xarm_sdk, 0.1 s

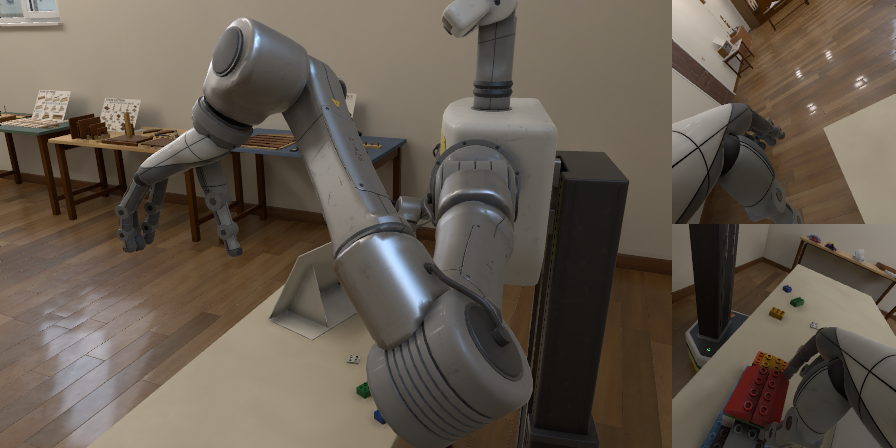R 241 -664 112, -25 5 -97, 23 97 -1, 39, tips 12 12 134, 17 85 135, 7 49 68, -11 47 60. L 403 448 667, 0 0 -100, -100 0 0, 104, tips 9 10 133, 25 -112 135, 6 -113 135, -11 -113 131. Base. Camera 75 1019 917, 23 -91 -34, -97 -24 -2
right.set_servo_cartesian([240.5, -664.5, 112.4, -179.6, -14.5, 166.8])
right.set_gripper_position(316)
right.move_thumb(12.3, 12.1, 133.9)
right.move_index(16.8, 85.3, 135.4)
right.move_middle(6.8, 48.5, 67.7)
right.move_ring(-10.8, 47.1, 60.1)
left.set_servo_cartesian([402.6, 448.0, 667.1, -179.9, -0.1, -90.0])
left.set_gripper_position(850)
left.move_thumb(8.8, 10.0, 133.1)
left.move_index(24.9, -112.4, 134.9)
left.move_middle(6.5, -112.6, 135.3)
left.move_ring(-11.3, -113.2, 131.3)
base.move(0.0, 0.0, 0.0)

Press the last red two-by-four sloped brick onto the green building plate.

right.set_servo_cartesian([240.4, -663.9, 110.5, -179.5, -14.4, 166.8])
right.set_gripper_position(190)
right.move_thumb(13.3, 43.2, 127.8)
right.move_index(19.6, 55.4, 128.4)
right.move_middle(6.8, 47.7, 68.3)
right.move_ring(-10.8, 46.4, 60.3)
left.set_servo_cartesian([402.5, 448.2, 667.0, -179.9, -0.1, -90.0])
base.move(-0.2, 0.0, 0.0)
